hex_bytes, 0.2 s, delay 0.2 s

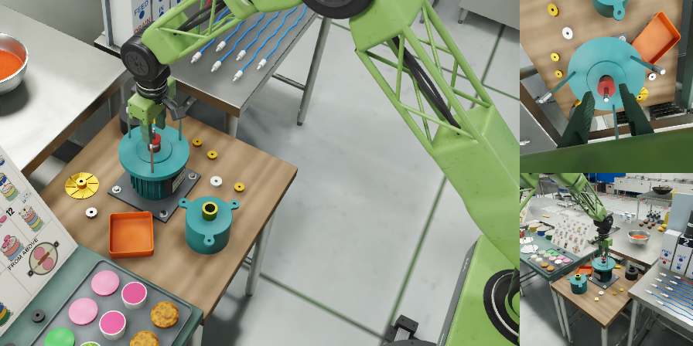R -118 992 870, 1 100 0, -46 0 -89, 41. Base. Camera 1190, 10 78 62, 99 -12 0

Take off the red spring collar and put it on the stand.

8027FE8588008008009A3800800800
